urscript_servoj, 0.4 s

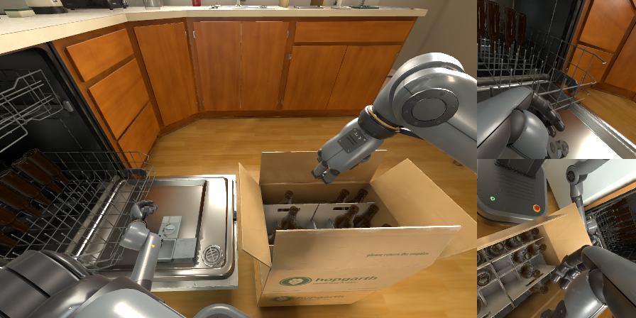R joints 68 54 -41 120 97 -93 -60, 498 -59 684, 49 -11 -86, -58 70 -42, 41, tips 17 18 124, 26 76 125, 6 76 125, -13 40 66. L joints -14 1 32 78 -32 -8 110, 408 591 272, 81 2 -59, 2 -100 -1, 14, tips 17 -32 123, 25 -62 124, 6 -62 125, -13 -40 67. Torso joints 232. Base. Head 24 42. Camera 127 34 994, 68 30 -67, 41 -91 0
servoj([1.1940, 0.9348, -0.7124, 2.0970, 1.6942, -1.6252, -1.0415]) # right
rq_move(145) # right
set_thumb([0.017, 0.018, 0.124]) # right
set_index([0.026, 0.076, 0.125]) # right
set_middle([0.006, 0.076, 0.125]) # right
set_ring([-0.013, 0.040, 0.066]) # right
servoj([-0.2384, 0.0226, 0.5524, 1.3664, -0.5663, -0.1471, 1.9195]) # left
rq_move(219) # left
set_thumb([0.017, -0.032, 0.123]) # left
set_index([0.025, -0.062, 0.124]) # left
set_middle([0.006, -0.062, 0.125]) # left
set_ring([-0.013, -0.040, 0.067]) # left
set_torso([0.232])
set_base([0.000, 0.000, 0.0000])
set_head([0.4196, 0.7320])

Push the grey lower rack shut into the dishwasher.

rq_move(144) # right
servoj([0.0500, -0.0162, 1.0510, 1.1286, -0.6330, 0.0658, 1.7423]) # left
set_thumb([0.017, -0.032, 0.124]) # left
set_middle([0.006, -0.062, 0.124]) # left
set_head([0.4171, 0.7348])
